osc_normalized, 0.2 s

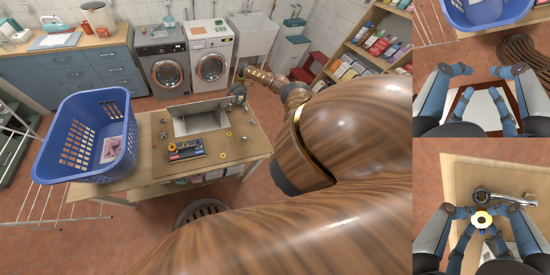R 724 -636 845, 0 0 -100, -60 80 0, 44, tips 0 -30 179, 31 0 178, 0 34 179, -33 0 178. L 386 478 1307, 0 0 -100, 34 -94 0, 60, tips 0 40 178, 40 0 178, 0 -40 179, -40 0 178. Base. Head -28 58. Camera 96 -33 1650, 46 -25 -85, -47 -88 0

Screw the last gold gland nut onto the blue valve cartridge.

[-0.014, 0.025, 0.204, 0.000, 0.001, 0.043, 0.70, 0.000, 0.003, -0.006, 0.000, 0.000, 0.000, 0.000, 0.000, 0.000, 0.000, 0.000, 0.000, 0.000, 0.000, 0.000, 0.000, 0.000, 0.000, 0.39, 0.000, 0.000, 0.000, 0.000, 0.000, 0.000, 0.000, 0.000, 0.000, 0.000, 0.000, 0.000, 0.000, 0.000, 0.000, 0.000, 0.000]
